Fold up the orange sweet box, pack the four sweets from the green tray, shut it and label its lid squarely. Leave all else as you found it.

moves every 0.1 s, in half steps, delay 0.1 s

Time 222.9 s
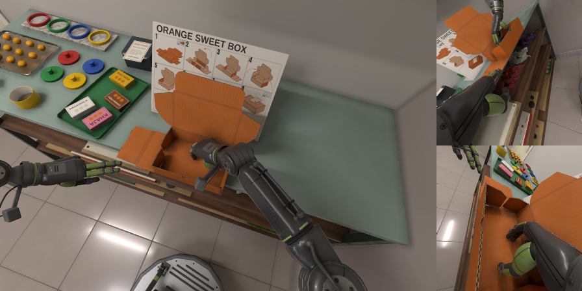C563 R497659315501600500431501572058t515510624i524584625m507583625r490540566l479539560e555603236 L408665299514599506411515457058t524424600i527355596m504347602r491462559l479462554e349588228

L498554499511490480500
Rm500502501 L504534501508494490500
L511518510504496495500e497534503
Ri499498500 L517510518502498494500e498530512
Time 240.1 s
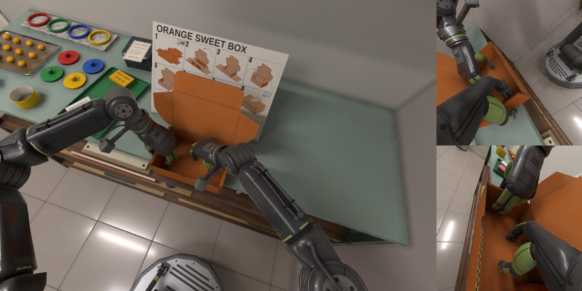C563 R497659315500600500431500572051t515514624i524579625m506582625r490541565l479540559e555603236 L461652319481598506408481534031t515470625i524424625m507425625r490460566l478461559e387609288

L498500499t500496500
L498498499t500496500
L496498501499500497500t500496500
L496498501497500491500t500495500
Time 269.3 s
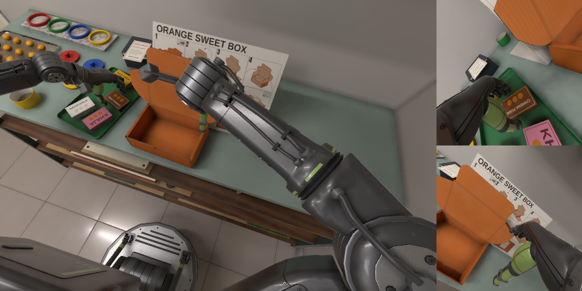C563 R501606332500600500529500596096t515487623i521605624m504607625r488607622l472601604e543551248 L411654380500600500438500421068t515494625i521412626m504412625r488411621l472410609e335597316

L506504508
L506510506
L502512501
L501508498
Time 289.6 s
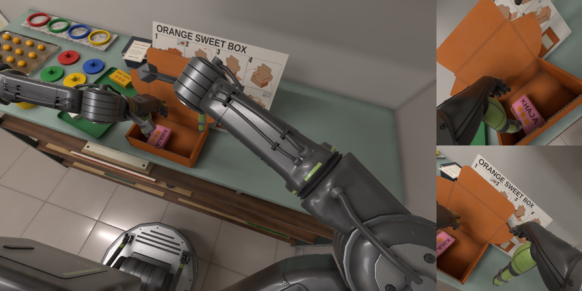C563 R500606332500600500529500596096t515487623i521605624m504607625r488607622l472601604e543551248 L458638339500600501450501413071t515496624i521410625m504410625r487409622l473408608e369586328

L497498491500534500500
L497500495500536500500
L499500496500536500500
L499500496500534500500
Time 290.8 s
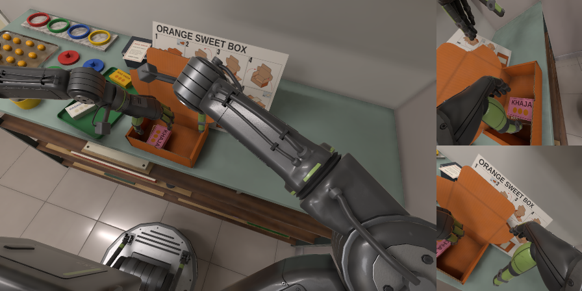C563 R500606332500600500529500596096t515487623i521605624m504607625r488607622l472601604e543551248 L458638335500600501403501477072t515497624i521410625m504409625r487409622l473408608e358588326

L497500495500536500500
L498500493502536501500
L500502494502536501500
L499516496500536500500
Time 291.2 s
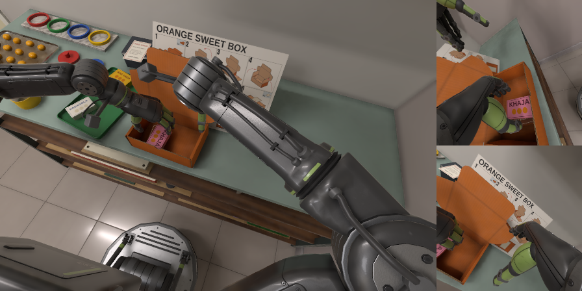C563 R500606332500600500529500596096t515487623i521605624m504607625r488607622l472601604e543551248 L458639335501600501400501505072t515497624i521410625m504409625r487409622l473408608e359592326

L499530497500534500500
L496538499499526502500e515524501
L496538499500518500500e508516501
L498536499e506518500
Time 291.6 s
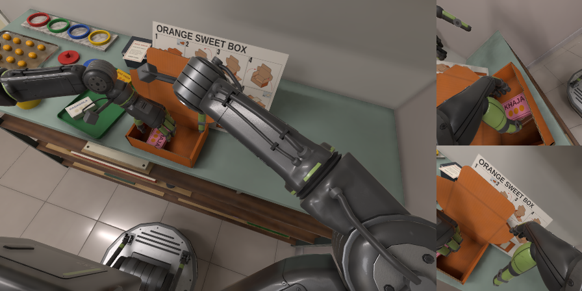C563 R500606332500600500529500596096t515487623i521605624m504607625r488607622l472601604e543551249 L458645334500600500404500529072t515497624i521410625m504409625r487409622l473408608e363597327

L497534497
L500514500502500501500
hold
hold
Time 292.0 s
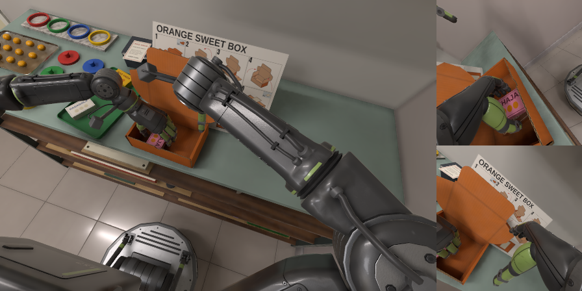C563 R500606332500600500529500596096t515487623i521605624m504607625r488607622l472601604e543551248 L458651334500600501405500532072t515497624i521410625m504409625r487409622l473408608e363600327

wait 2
Lt500494500i500506500m500506500r500506500l500505501
Lt500488500i500513500m500512500r500512500l500512501
Lt500488500i500512500m500512500r500512500l500513501
Lt500489500i500512500m500512500r500512500l500511500
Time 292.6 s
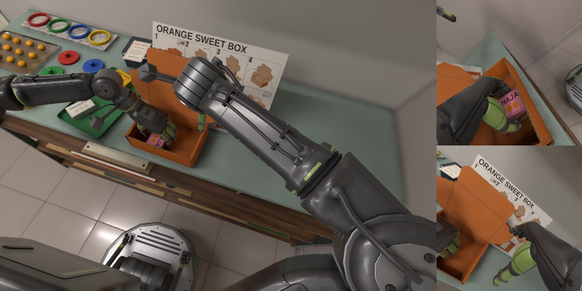C563 R500606332500600500529500596096t515487623i521605624m504607625r488607622l472601604e543551248 L458651334500600501405500532061t515491624i521416625m504415625r487415622l473414609e363600327

Lt500502500i501500500m500505500r500505500l500504500
Lt500498500i500501500m500499500r500501500l500502500
Lt500491499i500502500m500498500r500501500
Lt501484498i499506499m500500499
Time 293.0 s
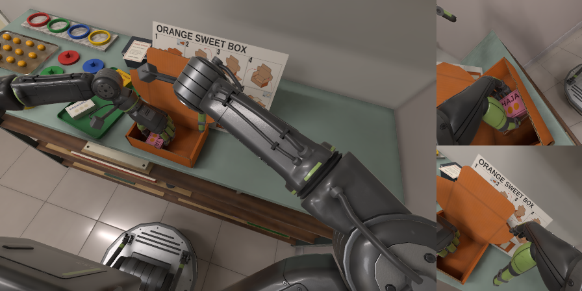C563 R500606332500600500529500596096t515487623i521605624m504607625r488607622l472601604e543551248 L458651334500600501405500532052t515489625i521422625m504422625r487422622l473424609e363600327

Lt501486498m500502499
Lt500486498i500509499m500505499l500503500
Lr501502499
hold
hold
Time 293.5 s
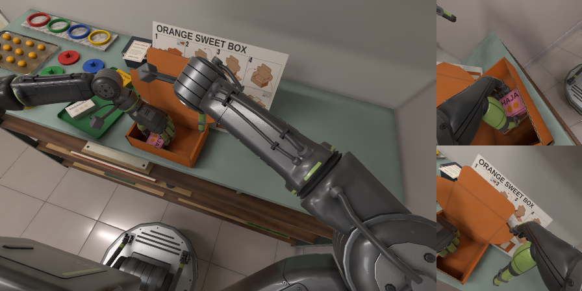C563 R500606332500600500529500596096t515487623i521605624m504607625r488607622l472601604e543551248 L458651334500600501405500532049t515486624i521423625m504422625r487422622l472426609e363600327

hold
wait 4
L498492499
L497486501
L499486504
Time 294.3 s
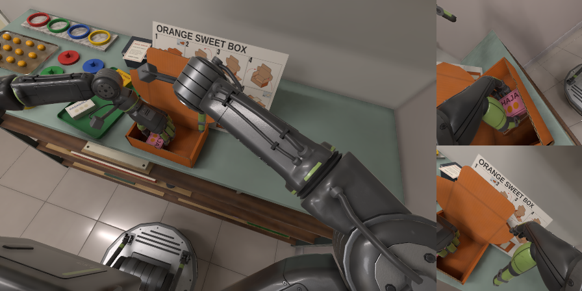C563 R500606332500600500529500596096t515487623i521605624m504607625r488607622l472601604e543551248 L458651334500600501405500532049t515486624i521423626m504422625r488422622l472427609e363600327

L497492508500498500500
L497496514500496500500
L496496520500494500500
L496498520
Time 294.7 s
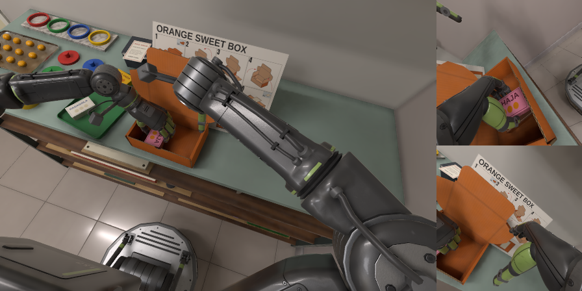C563 R500606332500600500529500596096t515487623i521605624m504607625r488607622l472601604e543551248 L458650337500600501405500531049t515486624i521423626m504422625r488422622l472427609e363600327

L496498518500496500500
L496500511
L498502506501498498500
L499506504
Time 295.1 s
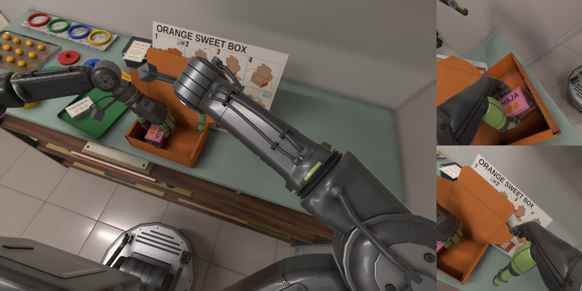C563 R500606332500600500529500596096t515487623i521605624m504607625r488607622l472601604e543551248 L457650341500600500404500528049t515486624i521423626m504422625r488422622l472427609e364600327

L499510502
hold
L499500497
hold
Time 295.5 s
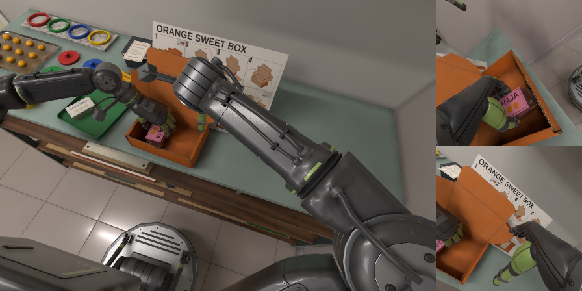C563 R500606332500600500529500596096t515487623i521605624m504607625r488607622l472601604e543551248 L457652342501600501404500528049t515486624i521423626m504422625r488422622l472427609e364601327

hold
Lt500493500i500504500m500502500r500501500
Lt501500500i500501500m500501500r500501500
Lt500502500i500498500m500498500r500498500l500498500
Lt500504500i500496500m500496500r500495500l500495500
Lt500509500i500488500m500489500r500489500l500486500
Lt500519500i500481500m500480500r500480500l500478496
Lt500515500i500484500
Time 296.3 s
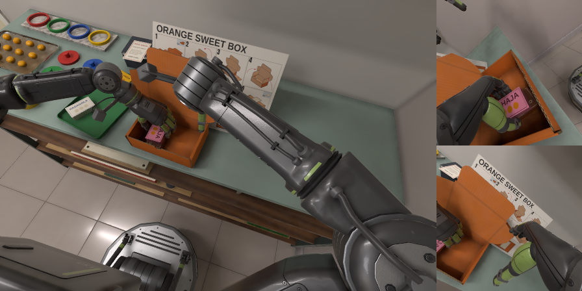C563 R500606332500600500529500596096t515487623i521605624m504607625r488607622l472601604e543551248 L457652341501600501404500528065t515494625i521414626m504414625r488414622l472416610e364601327

Li500490499
hold
Li500499500
hold
hold
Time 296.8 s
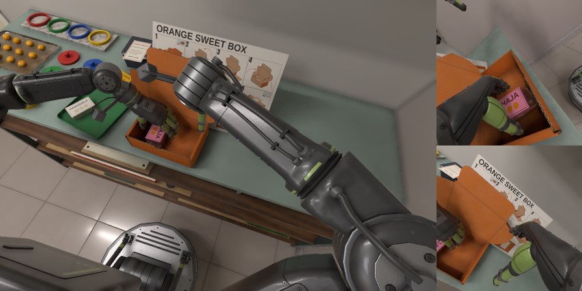C563 R500606332500600500529500596096t515487623i521605624m504607625r488607622l472601604e543551248 L457652341501600501404500528091t515506625i521400625m504400625r488400622l472403606e364601327

hold
hold
L497474495
L494436485
L484416484500494500500e481452500
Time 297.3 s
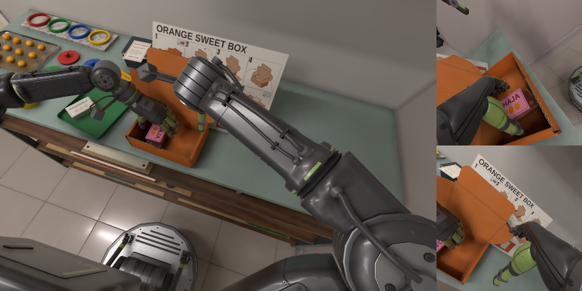C563 R500606332500600500529500596096t515487623i521605624m504607625r488607622l472601604e543551248 L457648341501600501404500528091t515506625i521400626m504400625r488400622l472403606e363600327

L470422488500484500500
L459446497500476500500
L451472507500468500500
L446490511500464500500
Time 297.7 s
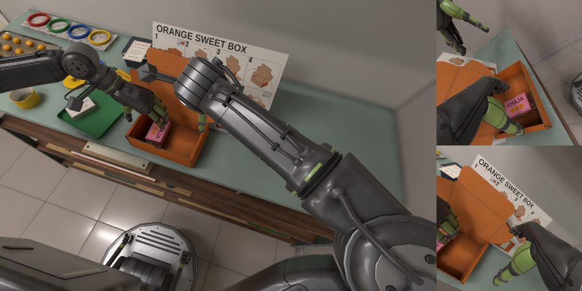C563 R500606331500600500529500596096t515487623i521605624m504607625r488607622l472601604e543551248 L450634339500600501401500514091t515506625i521400626m504400625r488400622l472403606e356591325

L445496513500464500500
L445496513500464500500
L448494512500464500500
L448496510500464500500e451490475
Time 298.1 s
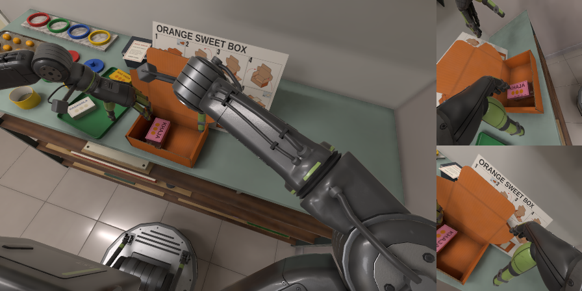C563 R500606332500600500529500596096t515487623i521605624m504607625r488607622l472601604e543551248 L438633343500600501401500486091t515506625i521400626m504400625r488400622l472403606e343589321

Re497500501 L446496511500464500500e453488472
L442496515500464500500e451490469
L438500515498464499500
L432498522500464500500
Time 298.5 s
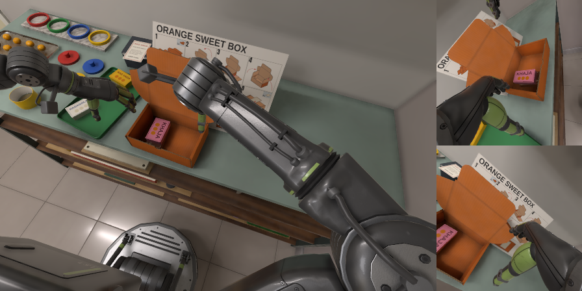C563 R500606332500600500529500596096t515487623i521605624m504607625r488607622l472601604e543551248 L426633346500600501409501459091t515506625i521400626m504400625r488400622l472403606e332587314

L422506531500468500500
L416512537500474500500
L417518542500482500500
L418520544500488500500e465506465
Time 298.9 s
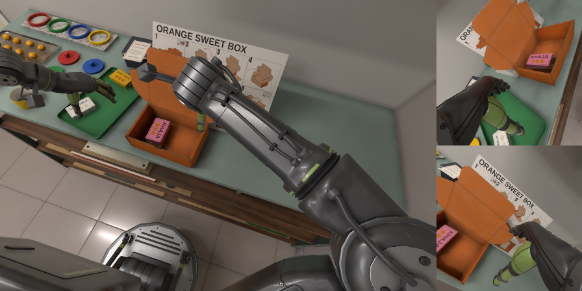C563 R500606332500600500529500596096t515487623i521605624m504607625r488607622l472601604e543551248 L409635353501600501420501440091t515506625i521400626m504400625r488400622l472403606e322589306

L418522544500490500500
L418522544501490503500
L418524544499490502500
L438514534500492500500
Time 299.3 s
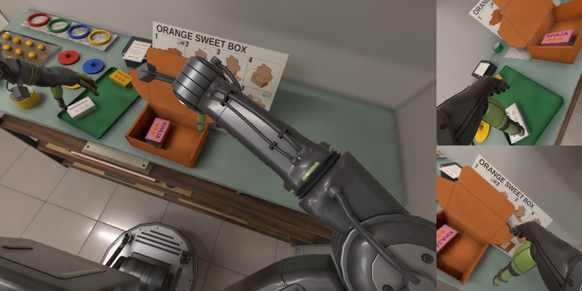C563 R500606332500600500529500596096t515487623i521605624m504607625r488607622l472601604e543551248 L391640364500600501425501433091t515506625i521400626m504400625r488400622l472403606e315591299

L472506514
hold
hold
hold
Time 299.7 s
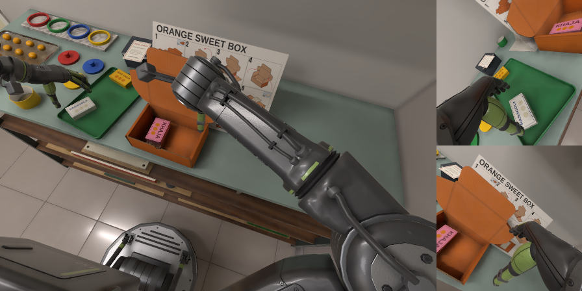C563 R500606332500600500529500596096t515487623i521605624m504607625r488607622l472601604e543551248 L384642367501600500427501431091t515506625i521400626m504400625r488400622l472403606e314592297

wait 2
L503496497
hold
L503496497
hold
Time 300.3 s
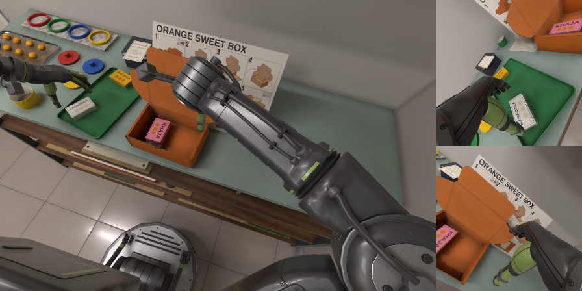C563 R500606332500600500529500596096t515487623i521605624m504607625r488607622l472601604e543551248 L385642367500600500427501432091t515506625i521400626m504400625r488400622l472403606e314592297

hold
L497526495500496500500t500505499i500495499m500494500r500494500l500495498
L494554492500494500500
L494554492502494501500m500496500l500496498
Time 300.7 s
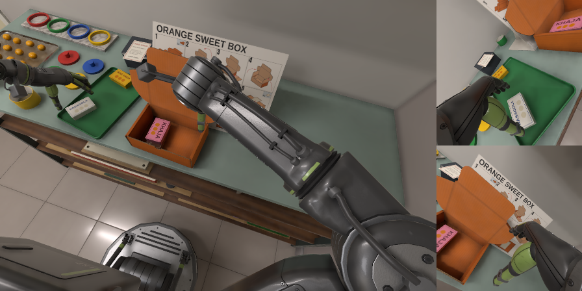C563 R500606332500600500529500596096t515487623i521605624m504607625r488607622l472601604e543551248 L385646366500600500428500430096t515509624i521397625m504397625r488396622l472400604e313592297

L497540495l500498499
L501532498
L501526498500500500500
L501516498
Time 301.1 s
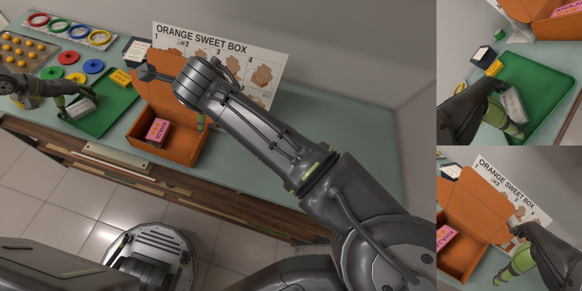C563 R500606332500600500529500596096t515487623i521605624m504607625r488607622l472601604e543551248 L384656366500600501430501429096t515511623i521395625m504395625r488394622l472397603e313595296

hold
hold
hold
Lt500485501i500512501m500512500r500511500l500509504
hold
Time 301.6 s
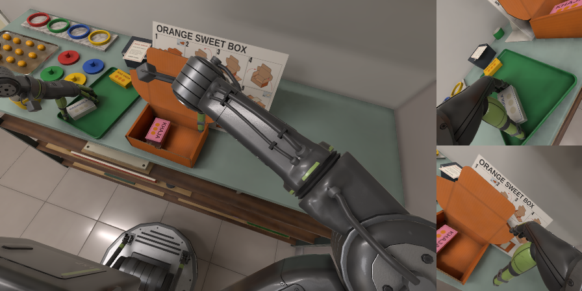C563 R500606332500600500529500596096t515487623i521605624m504607625r488607622l472601604e543551248 L384657366500600501430501429096t515511624i521396625m504395625r488394622l472397603e313596296

Lt500487500i500512500m500512500r500511500l500507504
Lt500499500i500499500m500499500r500499500
Lt499493502i500500501m500499500r499500500
Lt499488502i499503501m500501500r500501500
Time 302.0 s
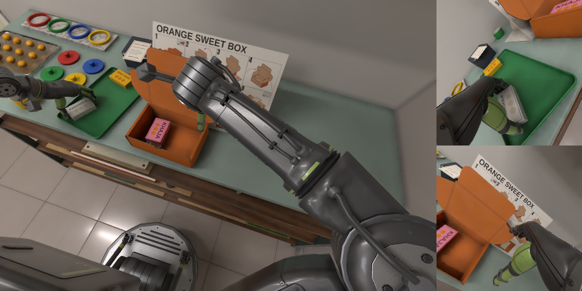C563 R500606332500600500529500596096t515487623i521605624m504607625r488607622l472601604e543551248 L384657366500600501430501429086t516503624i521403625m504403625r488402622l472406607e313596296

Lt499486502i499506501m500503500r500501500
Li500507501m500505500r501502500
hold
Li500507501
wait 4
L501456496e498484499
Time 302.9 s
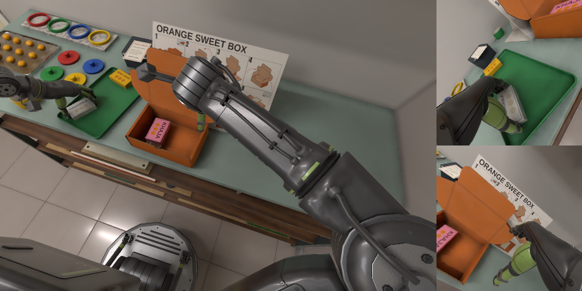C563 R500606332500600500529500596096t515487623i521605624m504607625r488607622l472601604e543551248 L384657366500600501430501429084t515502625i521403626m504402625r488402621l472406607e313596296

L501416496
L506400494500498500500
L516408489500494500500
L544432477500486500500
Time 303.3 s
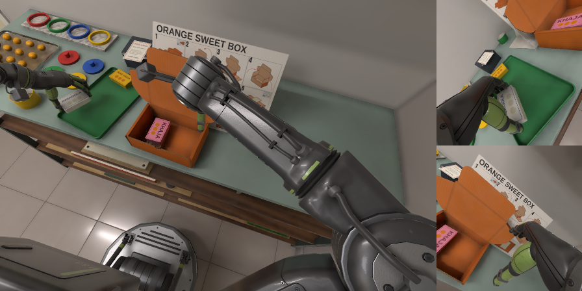C563 R500606332500600500529500596096t515487623i521605624m504607625r488607622l472601604e543551248 L384643366501600501430501428084t515502625i521403626m504403625r488402621l472406607e313592296

L569460464500478500500
L583480458500472500500e534484539
L586488457500470500500e540484545
L586492457500472500500e552488553
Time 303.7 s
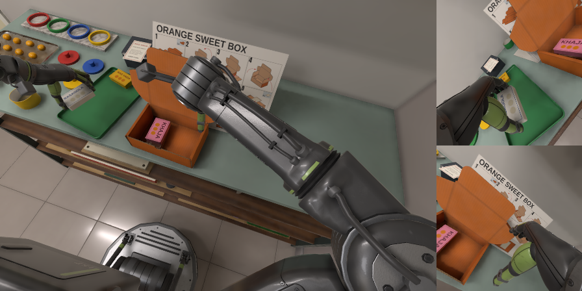C563 R500606332500600500529500596096t515487623i521605624m504607625r488607622l472601604e543551249 L397633359500600501442501419084t515502625i521403626m504403625r488402621l472406607e317589301

L586492457500472500500e561484556
L587492460501476498500
L587494460498482499500
L590494463498488499500
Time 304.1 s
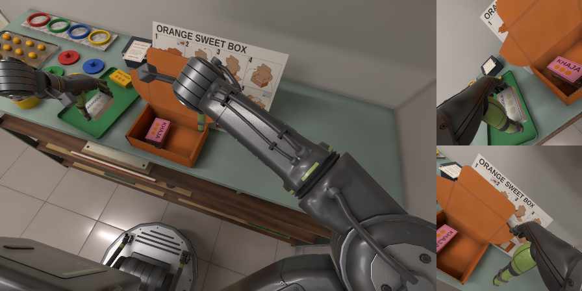C563 R500606332500600500529500596096t515487623i521605624m504607625r488607622l472601604e543551248 L416632350500600501460501409084t515502625i521403626m504403625r488402621l472406607e330586313

L589498466500492500500
L589500468
L589500468e590490532
L589498468501500498500e593488525
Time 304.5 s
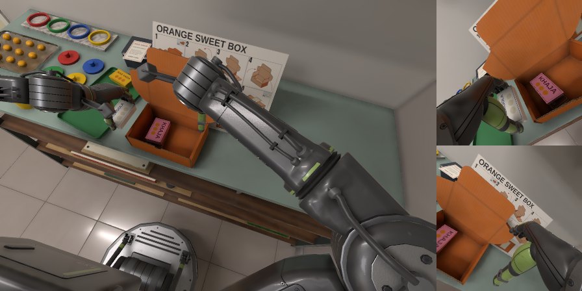C563 R500606332500600500529500596096t515487623i521605624m504607625r488607622l472601604e543551248 L436632343500600501466501406084t515502625i521403626m504403625r488402621l472406607e350584323

L589498468
L588500470t500488501r500503501
L588500470
L588502470e597498499
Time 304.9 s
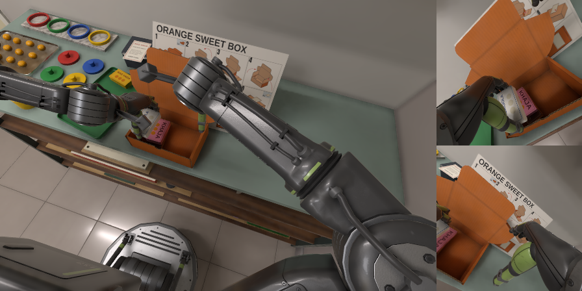C563 R500606332500600500529500596096t515487623i521605624m504607625r488607622l472601604e543551248 L456632337500600501466501406084t515502625i521403626m504403625r488402621l472406607e371582327

L583508473e593500493
L560536484r500501500e565518494
L532568498
L510584508
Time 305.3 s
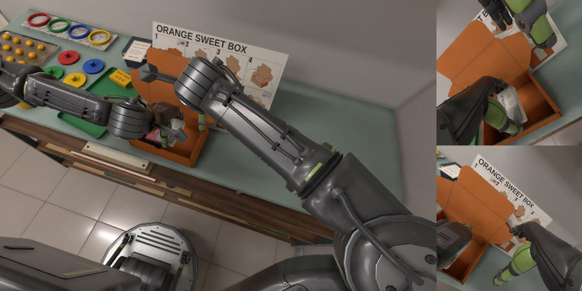C563 R500606331500600500529500596096t515487623i521605624m504607625r488607622l472601604e543551248 L474637331500600501466501406084t515502625i521403626m504403625r488402622l472406607e390584327

L501588509
L493600502t503482502r500501500l500501500
L503496509505500497500
Lr500501500
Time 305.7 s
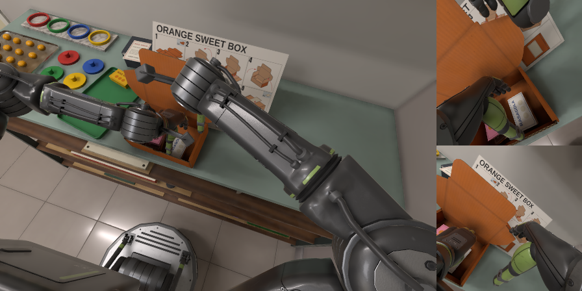C563 R500605331500600500529500596096t515487623i521605624m504607625r488607622l472601604e543551249 L476643332501600496466497406089t513512622i521409627m504407625r488403622l472406607e392589327

Lt502484501i500502500m500502500r500501500l500501501
Lt501493500i500504500m500504500l500502501
Lt500494499i500504499m500504500r500501500
Lt500495499i500505499m500505500r500501500l500502501
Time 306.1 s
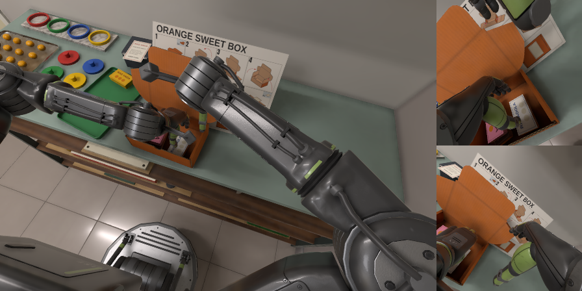C563 R500606332500600500529500596096t515487623i521605624m504607625r488607622l472601604e543551248 L477643333501600498465498406063t515488625i521411627m504409625r488404622l472408608e392589327

L490478499503498499500t500499500i500501500m500502500l501500500
L477444499504498501500t500510501i500494501m500495500r500498500l500496498
L454436504504494501500t500520500i500486500m500488500r500495500l500492496
L428460514502488501500t500521499i500486499m500488500r500494500l500492497e444474504
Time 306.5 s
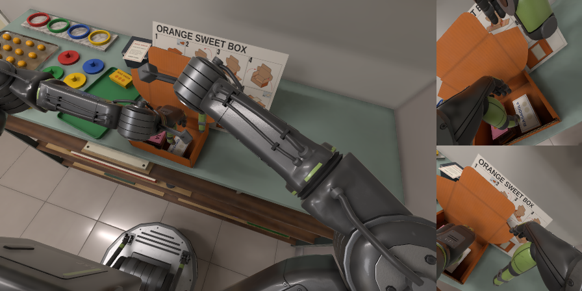C563 R500606332500600500529500596096t515487623i521605624m504607625r488607622l472601604e543551248 L475638333501600500466500406059t515486625i521413626m504411625r488404622l473410609e390586327

L413482522502482501500e431486504
L408492524500480500500l499494497e428494501
L408496524500482500500e425502498
L410498525500482500500e424500494
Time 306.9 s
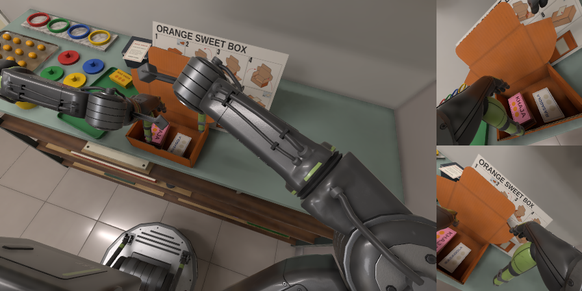C563 R500606332500600500529500596096t515487623i521605624m504607625r488607622l472601604e543551248 L457632338501600502478502403093t515507624i521399625m504399625r488399622l473402605e375582328

L411498525500480500500
L410496525500480500500
L410496525500480500500
L410498525498480499500
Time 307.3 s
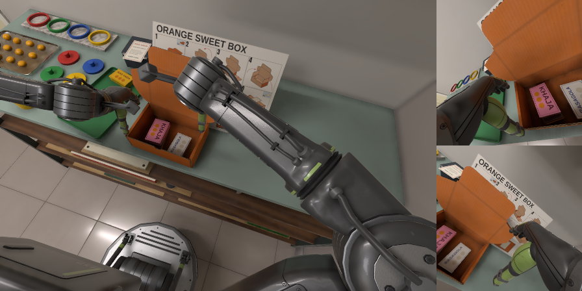C563 R500606332500600500529500596096t515487623i521605624m504607625r488607622l472601604e543551248 L438632343501600502492502400093t515507624i521399625m504399625r488399622l472399604e358583325

L416498531498476499500e440500478
L423500542500472500500
L435500548500468500500
L449502552499466502500
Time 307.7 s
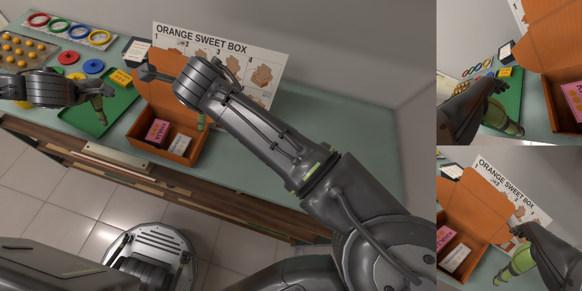C563 R500606332500600500529500596096t515487623i521605624m504607625r488607622l472601604e543551248 L419632351502600501511501401093t515507624i521399625m504399625r488399622l472399604e344584321

L463502555499466502500
L472504554500466500500
L473504554500464500500
L473502554502464501500
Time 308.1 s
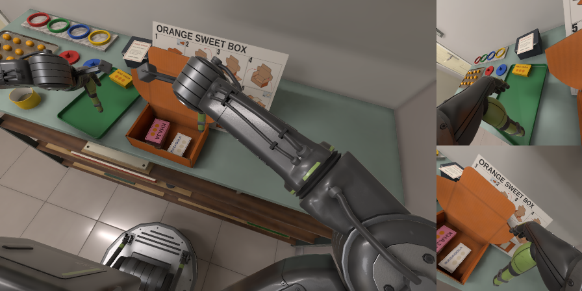C563 R500606332500600500529500596096t515487623i521605624m504607625r488607622l472601604e543551248 L410633363501600501536500407093t515507624i521399625m504399625r488399622l472399604e344585321

L475502555502466501500e524498510
L478504554501466498500e532500513
L483506558501464498500e539504515
L489510559500464500500e551506517
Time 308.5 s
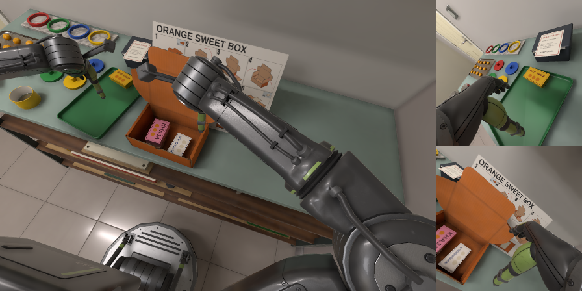C563 R500606332500600500529500596096t515487623i521605624m504607625r488607622l472601604e543550248 L404634376501600501560500420093t515507624i521399625m504399625r488399622l472399604e349585323

L502510564502466501500e566504518
L515514568502466501500
L522512566502470501500
L524514554500476500500
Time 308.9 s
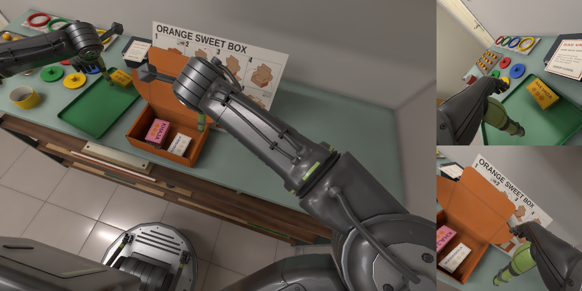C563 R500606332500600500529500596096t515487623i521605624m504607625r488607622l472601604e543551248 L404637391501600501579500439093t515507624i521399625m504399625r488399622l472399604e364587327

L523512546501478498500
L519508538503482499500
L510504520502490501500
L503500505502496501500
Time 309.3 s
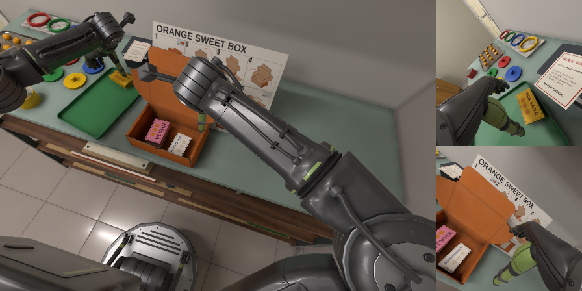C563 R500606332500600500529500596096t515487623i521605624m504607625r488607622l472601604e543551248 L410641402501600501589499453093t515507624i521399625m504399625r488399622l472399604e385590328

hold
hold
hold
hold
